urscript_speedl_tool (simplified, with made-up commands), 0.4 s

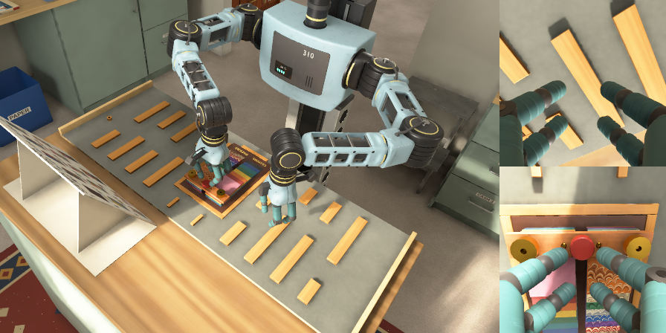R -56 785 734, -4 100 3, -78 -5 62, 24, tips 18 -20 131, 19 20 131, -19 14 130, -19 -15 130. L 112 766 593, 0 100 1, 35 1 -94, 29, tips 18 23 131, 19 -22 131, -19 -22 131, -19 22 131. Base. Camera 862, 5 71 70, 100 -6 0

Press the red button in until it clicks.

right: speedl(in_tool([0.000, 0.000, 0.000, 0.00, 0.00, 0.00]), a=5)
right: rq_move(236)
right: set_thumb([0.000, 0.018, 0.001])
right: set_index([0.000, -0.014, -0.001])
right: set_middle([0.000, -0.013, -0.001])
right: set_ring([0.000, 0.012, -0.001])
left: speedl(in_tool([0.000, 0.000, 0.000, 0.00, 0.00, 0.00]), a=5)
left: rq_move(190)
left: set_thumb([0.000, 0.000, 0.000])
left: set_index([0.000, 0.000, 0.000])
left: set_middle([0.000, 0.000, 0.000])
left: set_ring([0.000, 0.000, 0.000])
set_base([0.000, 0.000, 0.000])
